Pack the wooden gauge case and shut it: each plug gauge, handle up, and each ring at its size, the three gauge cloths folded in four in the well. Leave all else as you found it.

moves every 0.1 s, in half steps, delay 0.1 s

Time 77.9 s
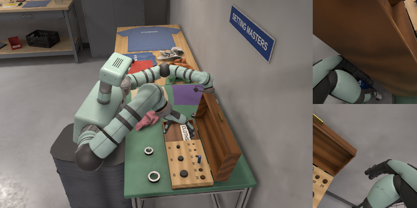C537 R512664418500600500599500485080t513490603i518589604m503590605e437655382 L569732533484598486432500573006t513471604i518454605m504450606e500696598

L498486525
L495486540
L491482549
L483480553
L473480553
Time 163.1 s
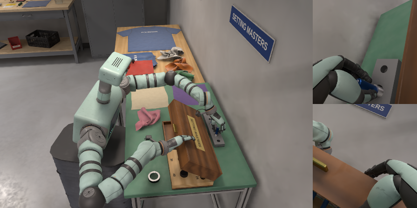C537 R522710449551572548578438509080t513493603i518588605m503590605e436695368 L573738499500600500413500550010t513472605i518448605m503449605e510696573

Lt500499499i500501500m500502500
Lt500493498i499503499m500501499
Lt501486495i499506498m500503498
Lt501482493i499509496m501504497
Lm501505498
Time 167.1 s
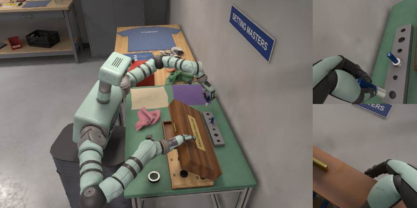C537 R524708449550573547579440509080t513493603i518588605m503590605e438694369 L564718550501600500416501555007t513469604i517449605m504450605e487686612

R528468504494504512500t501501500 L454500533500506502500
R531466503492504512500 L450500515500504502500
R534464505492502512500 L446498504500504502500
R538466504493502514500t501500500 L443498501
R542472505493504514500 L443498501500502500500
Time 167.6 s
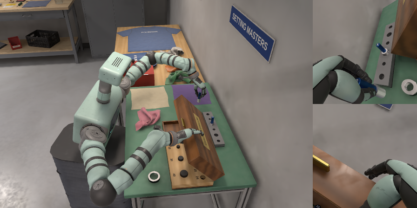C537 R533701450542581541586450510080t514494603i518588605m503590605e449688373 L551719557500600500419500559007t513469604i517449605m504450605e476684620

R545480506495504513500 L444498498498504500500
R548486505497502513500 L444500498
R550490503497500513500t500501500 L445500494500502502500
R548494503497502515500t499500501 L446498490500504502500
R548496503497502513500t499499500 L448498487
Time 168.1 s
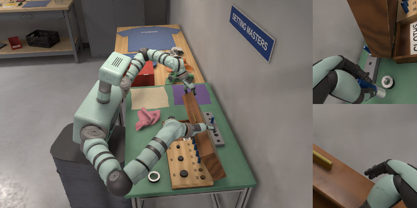C537 R546697452530588537593464511080t514494603i518588605m503590605e463686381 L536719556500600500420500561007t513469604i517449605m504450605e466680624

R548498505497502513500t499498500 L449500485500498500500
R546504506497502513500t499497500 L450500481
R544508504496500511500 L451500476498498502500
R542510503498500509500t500498500 L455500471498496502500
R540512503498502509500 L462500468
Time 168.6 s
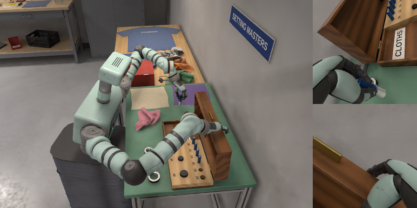C537 R558699453519592534596476512080t513490603i518589604m503590605e472685390 L523720551500600500420500560007t513469604i517449605m504450605e461678625

R533512501498502509500 L477500460
R525510501497502507500 L491498453500500500500
R518502500 L500500438
R512490499 L502500426e584516456
R506470499i501500500 L502500418e588514445
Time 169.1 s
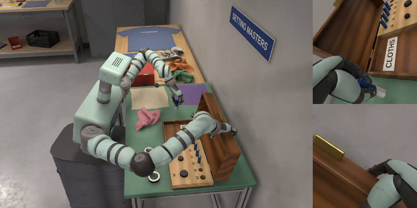C537 R568701454511594532598484511080t513490603i517589604m503590605e480684398 L519721537500600500419500558007t513469604i517449605m504450605e476681619

R504452499501500494500 L501498414
R502440498501500485500i500501500 L503500415
R497432497501500479500 L505500415
R489436486501502477500 L505498415
R480446474501504479500 L507498414
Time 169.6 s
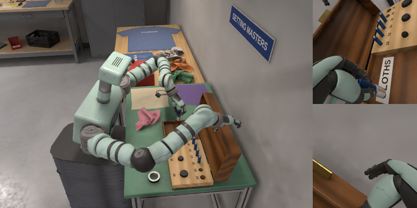C537 R569689454520592533596475511080t513490603i518589604m503590605e479679399 L521722516499600500419500558007t513469604i517449605m504450605e494684604

R470456460502506483500 L507498414
R466466448501508487500 L505498415
R463472445502510489500 L506498417
R460474443500510490500 L508498416
R461476445500508492500 L508498416
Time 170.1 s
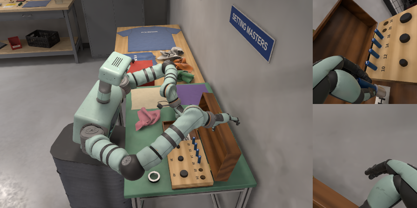C537 R563678442537587532591460504080t513490603i518589604m503590605e468678388 L523722492499600500419499558007t513469604i517449605m504450605e507684580

R466476450500508492500 L508498416
R473480461500506492500 L508498418
R477484472501504496500 L508498418
R487490487500502498500 L510500418
L510500420
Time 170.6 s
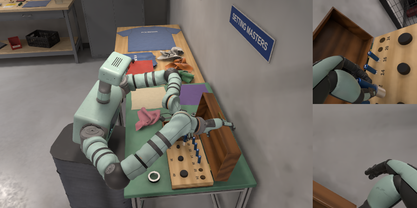C537 R555672429546584530588453498080t513490603i518589604m503590605e457678380 L526723465499600501419499558007t513469604i517449605m504450605e511684551

L511498422
L514500425
L523504431
L536506441
L547510456
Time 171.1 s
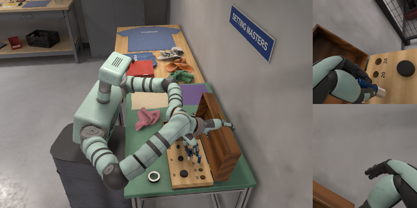C537 R555672428546584529588453498080t513490603i518589604m503590605e457677380 L531724445499600501419499559007t513469604i517449605m504450605e507686534

L552516468
L545518482
L531518491t500486495i500510497m500506498
R497496503 L516510498
hold
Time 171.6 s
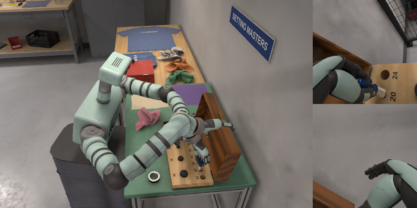C537 R555672428546584529588453498080t513490603i518589604m503590605e457677380 L543730436499600500419499559007t513469604i518449605m503451605e503692521

hold
hold
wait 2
R499496504 L497496505
hold
hold
